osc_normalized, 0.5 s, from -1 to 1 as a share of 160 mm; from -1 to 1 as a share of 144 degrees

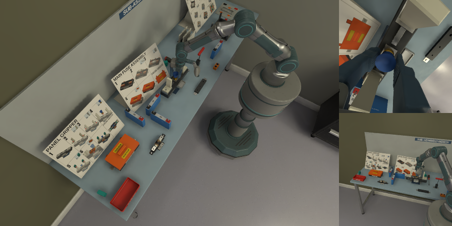R 490 451 132, 1 -2 -100, -85 -53 0, 36. Base. Camera -130 1174 1334, 32 -35 -88, -66 -75 6

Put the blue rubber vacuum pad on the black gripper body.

[0.006, 0.113, -0.002, 0.001, 0.000, -0.433, 1.00, 0.000, 0.000, 0.000]
